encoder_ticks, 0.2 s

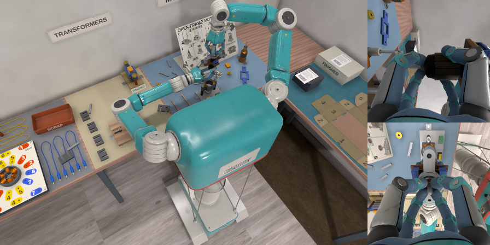R joints 115 63 -73 106 -58 99 113, 388 -178 308, 0 1 -100, -75 66 1, 11, tips 0 -12 122, 13 0 121, 0 12 122, -11 0 121. L joints 70 25 -70 105 29 -6 -94, 386 -178 196, 7 -100 -1, 70 4 71, 35, tips 0 34 122, 14 0 122, 0 -14 121, -33 0 122. Torso joints 366. Base. Camera -368 390 1128, 47 -26 -84, -46 -89 1
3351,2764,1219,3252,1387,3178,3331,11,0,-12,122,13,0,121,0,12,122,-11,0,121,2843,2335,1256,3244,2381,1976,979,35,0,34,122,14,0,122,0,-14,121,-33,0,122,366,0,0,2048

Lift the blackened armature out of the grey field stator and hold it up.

3351,2764,1219,3253,1387,3178,3331,55,0,-36,123,35,0,123,0,40,122,-32,0,123,2843,2335,1257,3245,2381,1975,979,20,0,7,110,-20,0,95,0,18,97,3,0,104,366,0,0,2048
